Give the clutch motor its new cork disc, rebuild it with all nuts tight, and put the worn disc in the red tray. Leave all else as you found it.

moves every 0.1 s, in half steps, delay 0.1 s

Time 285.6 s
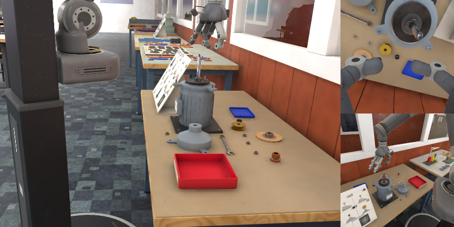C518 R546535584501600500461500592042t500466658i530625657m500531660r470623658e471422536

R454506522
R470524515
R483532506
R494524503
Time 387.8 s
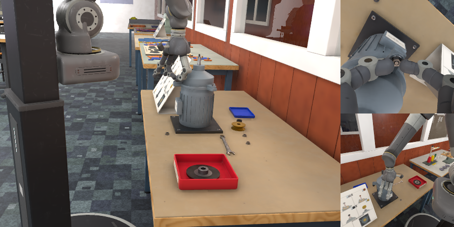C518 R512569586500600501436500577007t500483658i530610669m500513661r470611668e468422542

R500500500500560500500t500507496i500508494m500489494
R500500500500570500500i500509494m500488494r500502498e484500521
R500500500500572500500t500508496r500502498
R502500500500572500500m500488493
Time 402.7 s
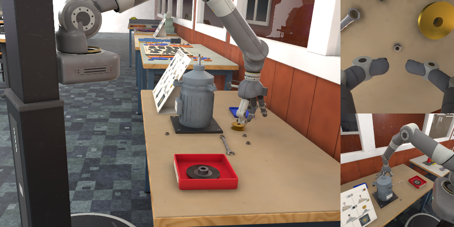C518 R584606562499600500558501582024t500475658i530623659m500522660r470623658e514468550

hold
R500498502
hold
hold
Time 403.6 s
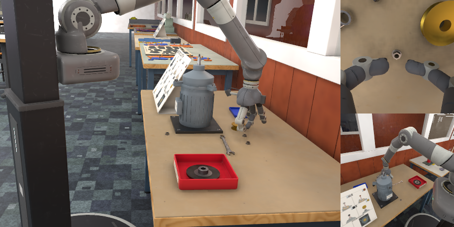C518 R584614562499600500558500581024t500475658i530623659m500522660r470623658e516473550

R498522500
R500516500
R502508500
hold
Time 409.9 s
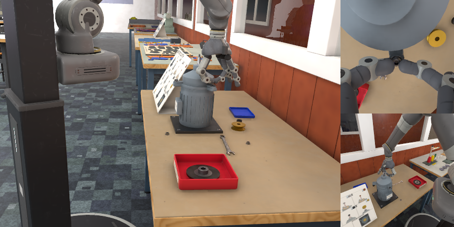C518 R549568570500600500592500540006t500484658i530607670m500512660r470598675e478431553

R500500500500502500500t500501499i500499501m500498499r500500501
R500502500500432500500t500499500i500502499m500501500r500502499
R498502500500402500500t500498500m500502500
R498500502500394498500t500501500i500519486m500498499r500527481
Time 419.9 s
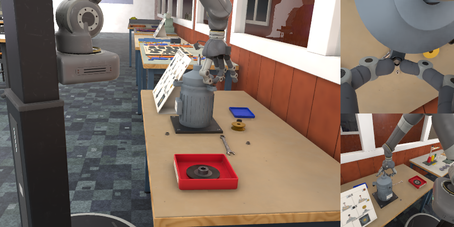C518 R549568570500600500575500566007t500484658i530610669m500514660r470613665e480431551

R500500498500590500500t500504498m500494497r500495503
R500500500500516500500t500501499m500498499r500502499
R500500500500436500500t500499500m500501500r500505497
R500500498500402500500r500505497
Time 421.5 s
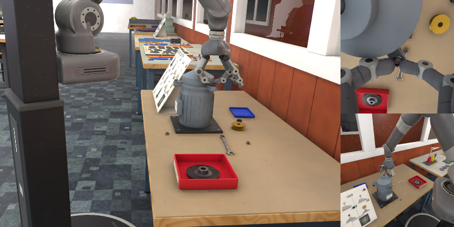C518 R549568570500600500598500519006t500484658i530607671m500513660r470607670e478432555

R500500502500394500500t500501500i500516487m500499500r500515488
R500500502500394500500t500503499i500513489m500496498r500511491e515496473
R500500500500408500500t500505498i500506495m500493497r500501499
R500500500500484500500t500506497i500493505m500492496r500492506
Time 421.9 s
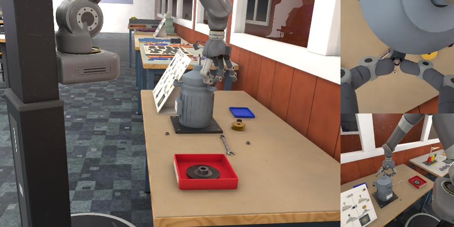C518 R549568570500600500555500584008t500483658i530619662m500514660r470620661e481430548

R500500500500566500500i500492506r500492506
R500502500500600500500t500505497i500492506r500492505
R500502500500606500500i500492505r500492505
R500500500500606500500i500492505r500492505
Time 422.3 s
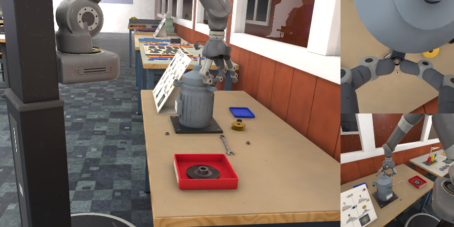C518 R549568570500600500575500566007t500484658i530613666m500514660r470612667e480431550

R500500500500590500500t500504498i500495503m500494497r500495503
R500500500500516500500t500501499i500502499m500498499r500501499
R500502500500436500500t500499500i500505497m500501500r500505497
R500500500500400500500i500505497e513496473
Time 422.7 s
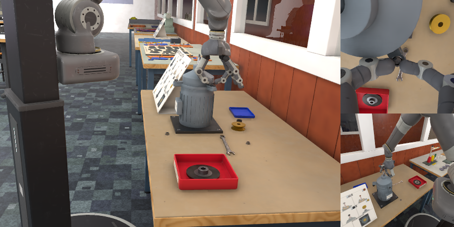C518 R549568570500600500598500519006t500484658i530607670m500514660r470605671e478432555

R500500500500394500500t500501500i500515488m500499500r500517488
R500500502500394500500t500503498i500511492m500496498r500513491
R500500500500408500500t500504498i500503498m500494498r500504497
R502500498500484500500i500493506r500495504
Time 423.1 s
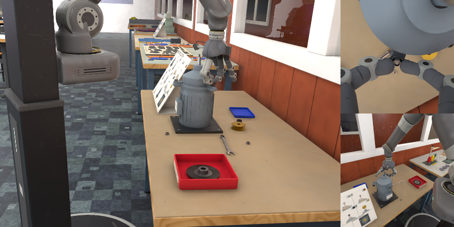C518 R548568571500600500555500584008t500483658i530620661m500514660r470620661e481431548

R500500500500566500500t500504498i500492506m500494497r500493506
R500500500500602500500t500505498i500492506m500493497r500492506
R500502500500606500500t500505497i500493505m500492496r500492506
R500502500500606500500i500492505
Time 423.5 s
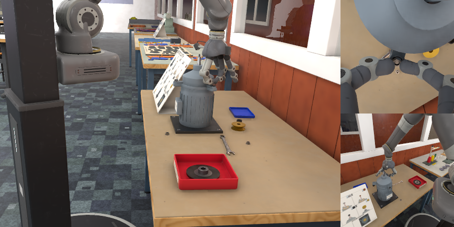C518 R549568570500600500575500566007t500484658i530613666m500514660r470614666e480431550

R500500500500590500500t500504498i500495503m500494497
R500500500500516500500t500501499i500501499m500498499r500501499e497502512
R500502500500436500500t500499500i500506496m500501500r500504497
R500500500500400500500r500504497
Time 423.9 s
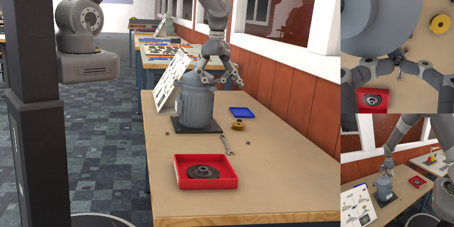C518 R549568570500600500598500519006t500484658i530607671m500513660r470609670e478432555

R500500500500394500500t500501500i500516488m500499500r500515488
R500500502500398500500t500503499i500511491m500495498r500510492
R500500500500410500500t500504498i500502498m500494497r500502498
R500500500500448500500i500494504m500494497r500494504
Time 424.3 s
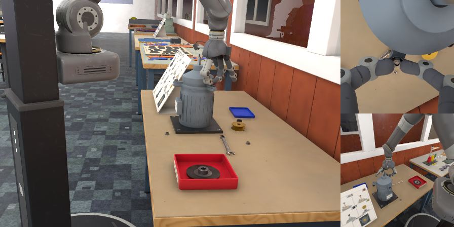C518 R548568571500600500556500583008t500483658i530620661m500514660r470620661e481430548

R500500498500484500500t500505498i500492506m500494497r500492506
R500500500i500492506m500493497r500492506
Rt500505497i500492505r500492505
R500500500500508500500i500492505r500492505
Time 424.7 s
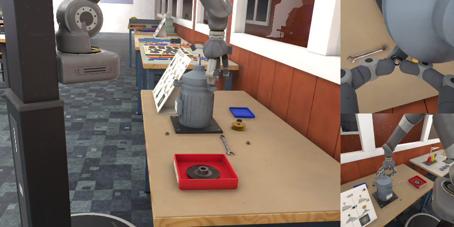C518 R549568570500600500535500594006t500484658i530615665m500514660r470614665e482430546

R500502498500540500500i500492505m500493496r500492505
R500502498500576500500i500492505r500492505
R500500498500596500500i500492505r500492505
R500500500500604500500i500492505r500494503e482508538
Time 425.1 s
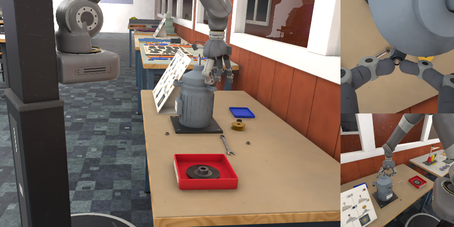C518 R549568570500600500562500579006t500484658i530606670m500513660r470604672e481430548

R500500500500604500500i500491504
R500500500500588500500t500504498i500495502m500494497r500499500
R500500500500514500500t500501499i500502499m500498499r500501499
R500500500500436500500t500499500i500506497m500501500r500502499
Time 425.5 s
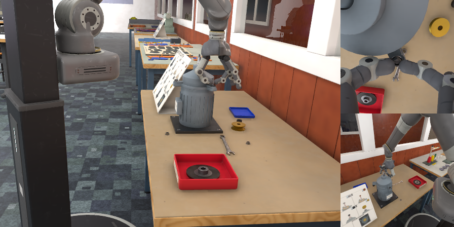C518 R549568570500600500598500522006t500484658i530598675m500513660r470597675e477432556

R500500500500402500500
R500500502500394500500t500501500i500525483m500499500r500526482
R500500502500392500500t500503499i500521486m500495498r500523485
R500500500500408500500t500505498i500509494m500493497r500512493
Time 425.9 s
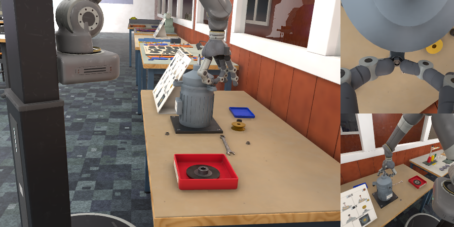C518 R549568570500600500571500570008t500483658i530606670m500514660r470603672e480431549

R500500500500484500500t500506497i500492506m500492496r500492505
R500502500500566500500i500492506r500492506
R500502498500602500500i500492505r500492506e484508537
R500502498500608500500i500492505r500492505
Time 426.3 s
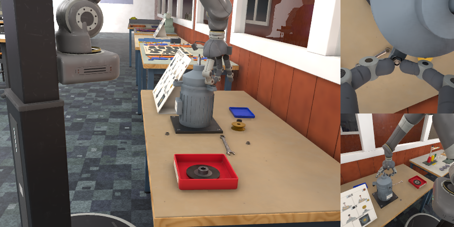C518 R549568570500600500560500580007t500484658i530613666m500514660r470611667e481430548

R500502498500606500500i500492505
R500500498500590500500t500504498i500495503m500494497r500497502
R500500500500516500500t500501499i500501499m500498499r500505497
R500502500500436500500t500499500i500505497m500501500r500507496
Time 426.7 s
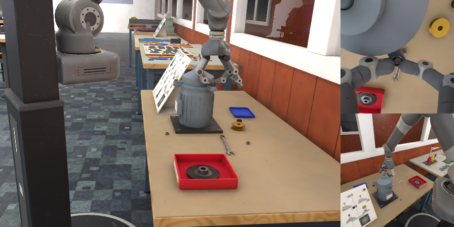C518 R549568570500600500599500515007t500484658i530605671m500514660r470604672e477432555

R500500498500400500500
R500500500500394500500t500501500i500518487m500499500r500516488
R500500502500394500500t500503498i500513490m500495498r500511491
R500500502500408500500t500504498i500505497r500506495
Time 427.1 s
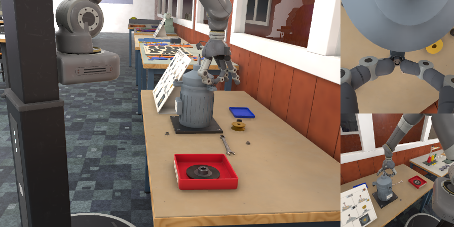C518 R549569570500600500571500570008t500483658i530612667m500515660r470614666e480431549

R500500500500484500500i500494505m500494497r500498501
R500500500500566500500m500494497r500497503
R500500500500602500500t500505498i500494505m500493497r500497502e484506539
R500500498500606500500t500505497i500495504m500492496r500497502
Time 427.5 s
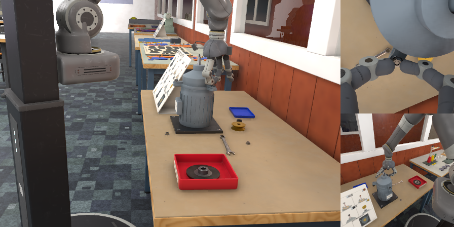C518 R549568570500600500560500580007t500484658i530615665m500514660r470614666e481431548

R500500498500604500500i500495503r500495503
R500500498500590500500t500504498i500498502m500494497r500495503
R500500500500516500500t500501499i500502499m500498499r500500501
R500500500500436500500t500499500i500504497m500501500r500504498
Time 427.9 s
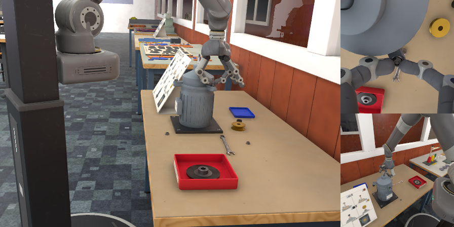C518 R549568570500600500598500522007t500484658i530609669m500514660r470611668e478432556

R500500498500400500500i500503498
R500500500500394500500t500501500i500512490m500499500r500513489
R500500502500394500500t500503499i500512490m500495498r500509493
R500500502500408500500t500504498i500507494m500494497r500503497
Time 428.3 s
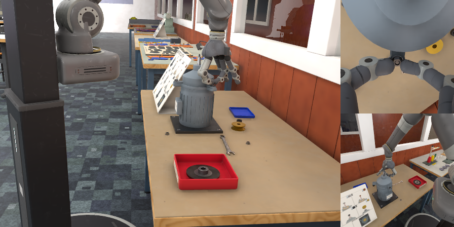C518 R549569570500600500571500570008t500484658i530613667m500515660r470615665e481431549

R500500500500484500500i500499501m500494497r500494505
R500500500500566500500t500505498i500496503m500493497r500493506
R500502500500602500500t500505497i500496503r500496503e482506537
R500502498500606500500i500495504m500492496r500497502
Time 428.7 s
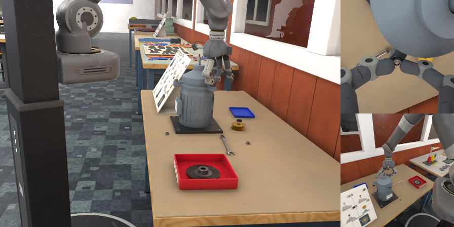C518 R549568570500600500560500580007t500484658i530616664m500514660r470614666e481431548

R500502498500604500500i500493504r500496503
R500500498500590500500t500504498i500495503m500494497
R500500500500516500500t500501499i500501499m500498499r500501500
R500500500500438500500t500499500i500506496m500501500r500502498
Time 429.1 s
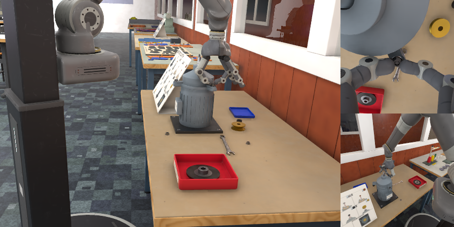C518 R549569570500600500599500515007t500484658i530606671m500514660r470611668e478432555

R500500500500402500500i500506496
R500500500500394500500t500501500i500518486m500499500r500514489
R500500500500392498500t500503499i500514488m500496498r500514489
R500500500500408498500i500509493m500494498r500510492
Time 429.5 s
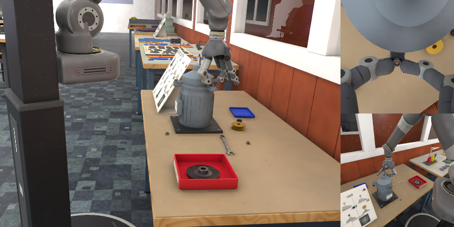C518 R549569570500600500571500570008t500483658i530611668m500515660r470610669e481431549

R500500502500484500500t500504498i500499501m500494497r500501499
R500500502500566502500t500504498i500492506m500493497r500496503
R500502500500602500500t500505497r500496503e484506537
R500502500500606500500i500492506m500492496r500496503
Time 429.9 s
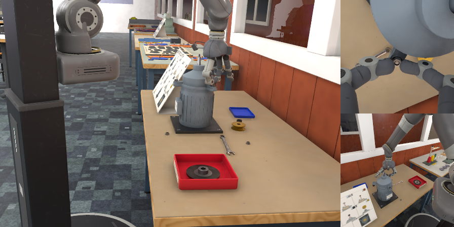C518 R549569570500600500560500580007t500484658i530618663m500514660r470615665e481431548

R500502500500606500500i500492505r500497502
R500500500500590500500t500504498i500494504m500494497
R500500500500516500500t500501499i500500499m500498499r500501499
R500502502500436500500t500499500i500505496m500501500r500504497
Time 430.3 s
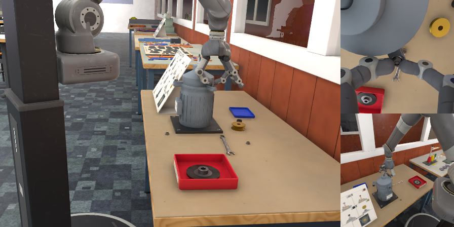C518 R549569570500600500598500522007t500484658i530609669m500514660r470609670e478432555

R500500500500400500500
R500500500500394500500t500501500i500515489m500499500r500518486
R500500500500394500500t500503499i500511492m500496499r500516487
R500500498500408500500t500504498i500501499m500494497r500510492
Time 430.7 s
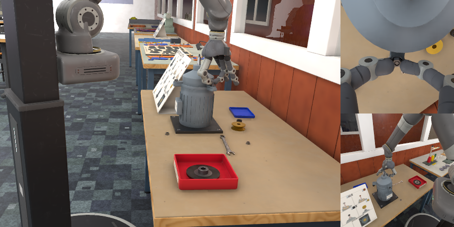C518 R548569570500600500571500570008t500483658i530614665m500514660r470610669e481431549

R500500498500484500500t500505498i500492506m500493497r500499501e500500502
R500500500500566500500r500496503
R500502500500602500500t500505497i500492505m500492496r500495503
R500502500500608500500i500492505r500495504
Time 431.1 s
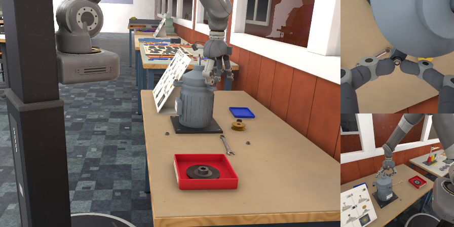C518 R549569570500600500552500585007t500484658i530615664m500514660r470616665e481431549

R500502500500606500500i500492505r500493505
R500502500500590500500t500504498m500494497
R500502500500516500500t500501499i500501499m500498499r500499500
R500502500500438500500t500499500i500505497m500501500r500504497
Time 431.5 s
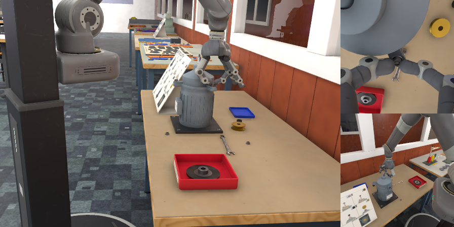C518 R549569570500600500599500515007t500484658i530606671m500514660r470608670e478432555

R500500500500402500500
R500500502500394500500t500501500i500517488m500499500r500516487
R500500502500398500500t500503499i500512491m500495498r500511491
R500500500500410500500i500504497r500503497
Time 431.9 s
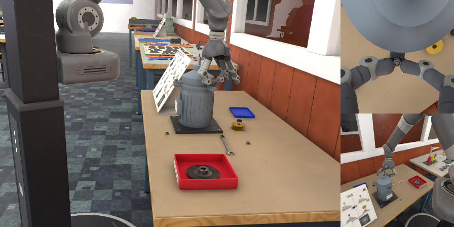C518 R548569570500600500571500570008t500484658i530613666m500515660r470614666e481431549

R500500500500446500500t500504498i500496503m500494498r500493505
R500500500i500492506m500494497
Rt500505498i500492506m500493497r500492505
Rt500505497i500492505r500492505
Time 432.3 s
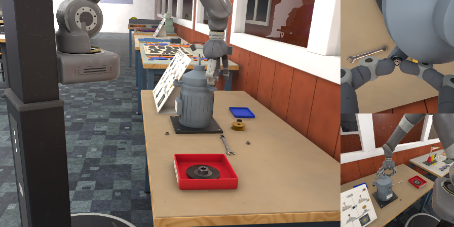C518 R548569570500600500535500594007t500484658i530617664m500514660r470615665e483430545

R500500498500508500500i500492505m500493496r500492505
R500502498500540500500i500492505r500493504e490502519
R500502498500576500500i500492505r500493504
R500500500500596500500t500505497i500492505r500493504
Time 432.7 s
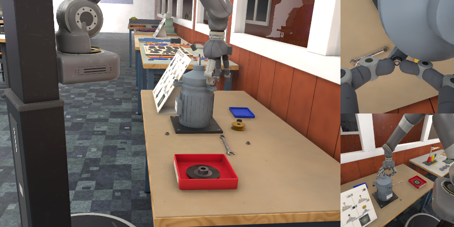C518 R549569570500600500547500588006t500484658i530609668m500514660r470606670e482431547

R500500500500604500500i500492505r500494503
R500500498500604500500i500492504r500494503
R500500498500588500500t500504498m500494497r500497502
R500500500498514500500t500501499i500501499m500498499r500501500
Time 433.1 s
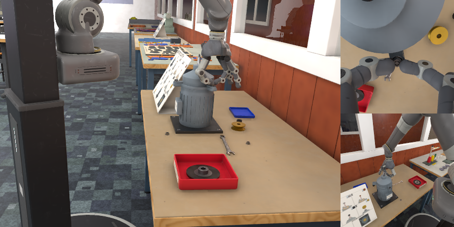C518 R549569570500600500592500539006t500484658i530601673m500514660r470599673e479432554

R500500500498436500500t500499500i500506497m500501500r500503498
R500500500500402500500r500503498
R500500500502394500500t500501500i500524484m500499500r500526483
R500500502500392500500t500503499i500519487m500495498r500522486
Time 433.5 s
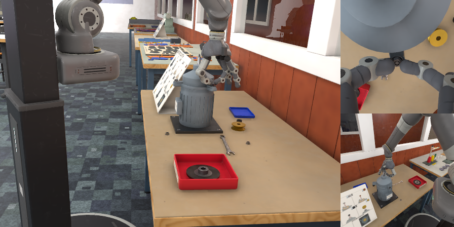C518 R549569570500600500589500545007t500484658i530602673m500514660r470599674e480431551

R500500502500408500500t500504498i500509494m500494497r500511493
R500500502500484500500i500495503m500493497r500495503
R500500500500566500500t500505497i500492506r500492506
R500502500500602500500i500492506m500493496r500492505e482506537
